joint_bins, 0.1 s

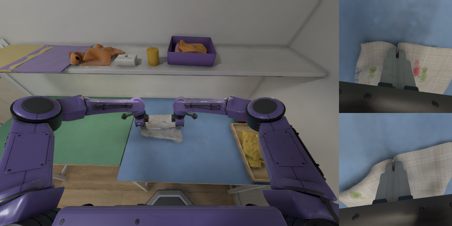R joints 96 16 60 79 -57 -75 -12, 538 -58 26, -1 0 -100, -100 -2 1, 3. L joints 104 30 49 88 -56 -68 -23, 537 172 25, 0 0 -100, 100 -1 0, 3. Torso joints 708. Base. Head 0 50. Camera 129 0 660, 64 0 -77, 0 -100 0

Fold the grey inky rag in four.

134 131 128 135 128 127 132 15 134 130 127 134 128 127 132 15 128 128 128 128 128 128
